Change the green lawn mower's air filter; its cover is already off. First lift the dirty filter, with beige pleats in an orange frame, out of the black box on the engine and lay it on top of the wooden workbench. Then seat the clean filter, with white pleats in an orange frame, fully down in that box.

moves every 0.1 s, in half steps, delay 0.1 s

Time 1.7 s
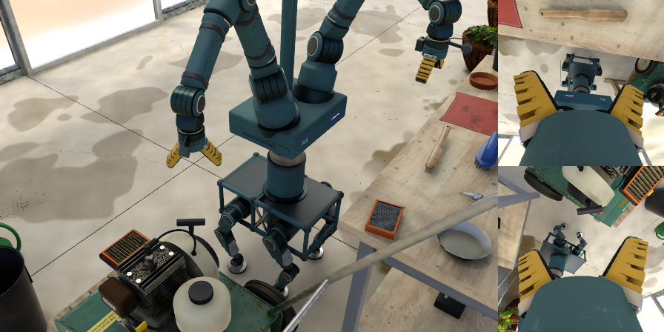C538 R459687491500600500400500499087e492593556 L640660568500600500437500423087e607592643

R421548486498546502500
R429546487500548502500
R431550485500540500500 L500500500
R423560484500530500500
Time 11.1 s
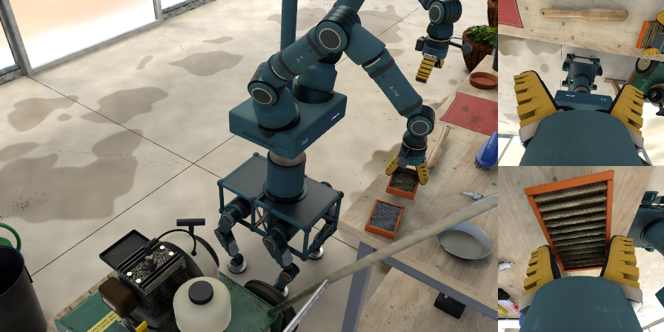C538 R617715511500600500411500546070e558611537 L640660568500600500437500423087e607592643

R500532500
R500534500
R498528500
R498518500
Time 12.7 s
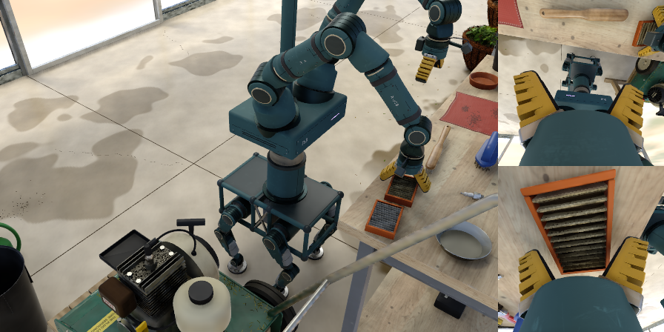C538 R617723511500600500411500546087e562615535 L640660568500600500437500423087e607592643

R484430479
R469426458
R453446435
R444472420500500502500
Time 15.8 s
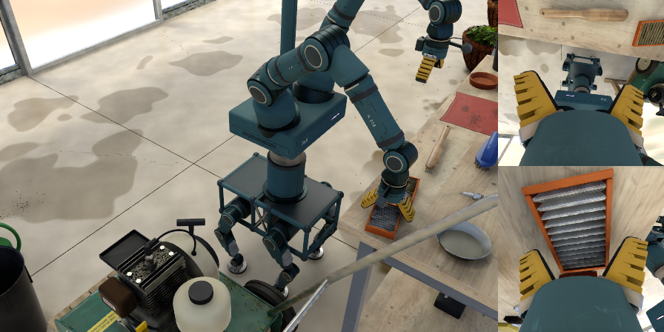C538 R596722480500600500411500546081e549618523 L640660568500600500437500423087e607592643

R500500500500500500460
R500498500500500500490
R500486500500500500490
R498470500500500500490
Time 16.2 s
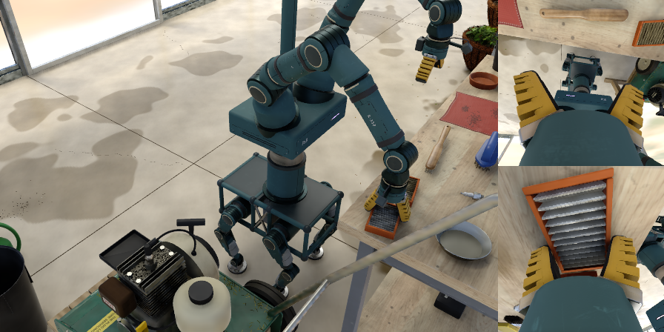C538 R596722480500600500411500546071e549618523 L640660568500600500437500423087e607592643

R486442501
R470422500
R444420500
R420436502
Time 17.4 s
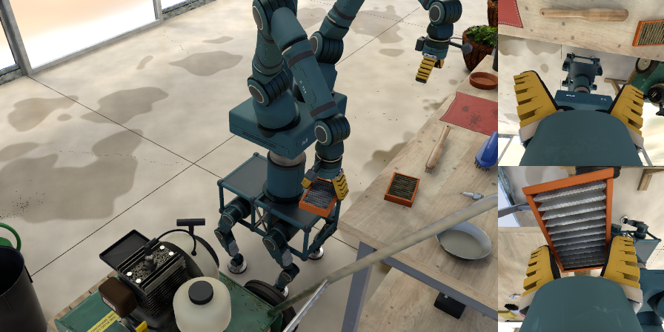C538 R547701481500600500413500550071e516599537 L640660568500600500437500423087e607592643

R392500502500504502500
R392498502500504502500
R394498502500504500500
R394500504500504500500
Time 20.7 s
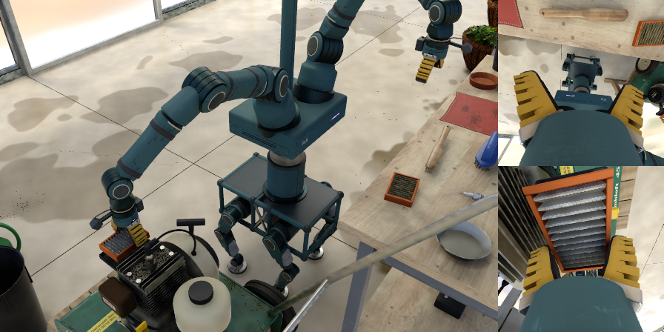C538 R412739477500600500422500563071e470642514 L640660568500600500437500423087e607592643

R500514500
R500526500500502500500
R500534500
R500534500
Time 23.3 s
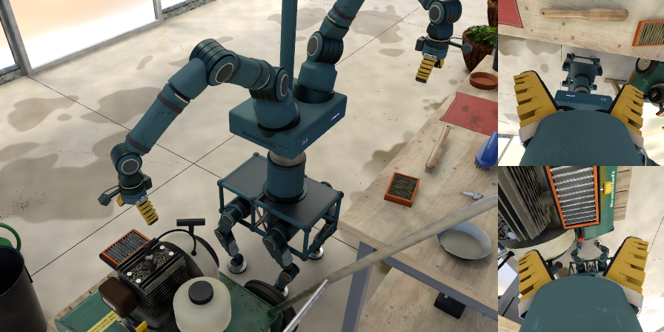C538 R419724486500600499423500563087e476624521 L640660568500600500437500423087e607592643

R504490506
hold
hold
R500500500
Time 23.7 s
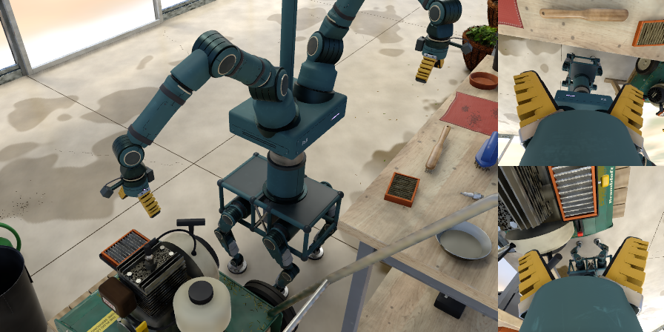C538 R420721488500600500423500563087e478621523 L640660568500600500437500423087e607592643

hold
hold
hold
hold
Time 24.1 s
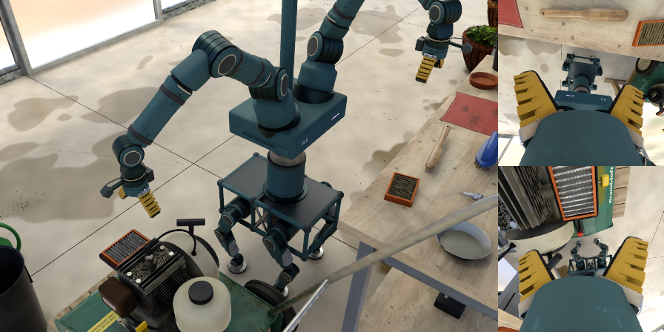C538 R420721488500600500423500563087e478621523 L640660568500600500437500423087e607592643

hold
hold
hold
hold
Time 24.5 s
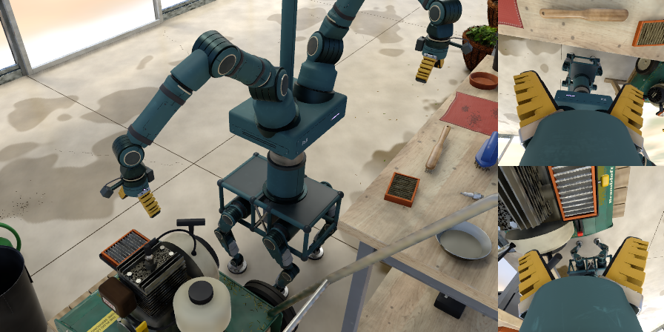C538 R420721488500600500423500563087e478621523 L640660568500600500437500423087e607592643

done
